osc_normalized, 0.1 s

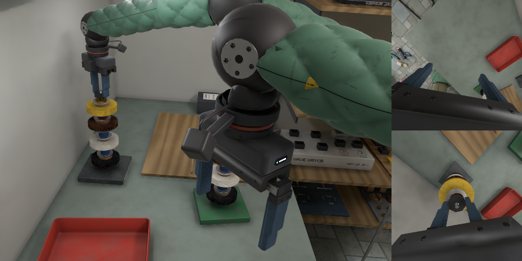R 661 -915 320, 0 2 -100, -27 96 2, 39. L 825 -125 475, 0 0 -100, 0 -100 0, 110. Base. Camera 1091 112 777, -56 -68 -48, -79 61 6

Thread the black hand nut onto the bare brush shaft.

[0.001, 0.002, -0.005, 0.000, 0.000, 0.000, 0.99, 0.000, 0.000, 0.000, 0.000, 0.000, 0.000, -1.00, 0.000, 0.000, 0.000]
